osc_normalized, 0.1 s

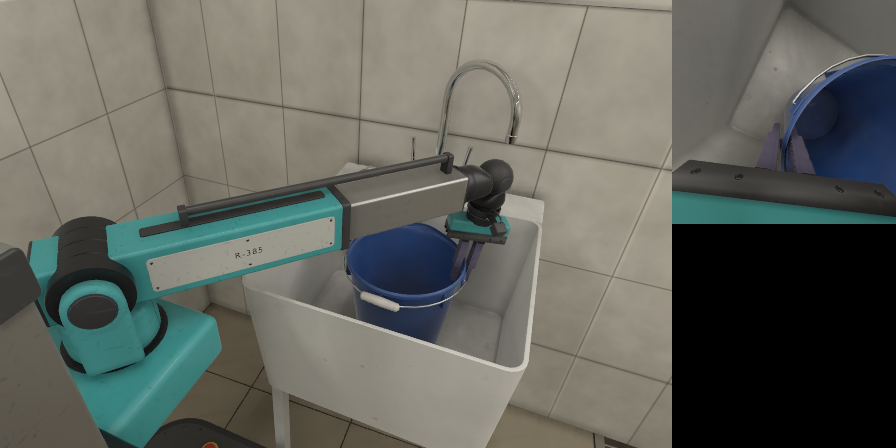R 601 -474 766, -4 10 -99, -34 93 11, 15. Camera -279 -530 1483, 76 33 -57, 40 -92 0

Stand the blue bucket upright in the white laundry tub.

[0.000, 0.000, 0.000, 0.000, 0.000, 0.000, 0.22]
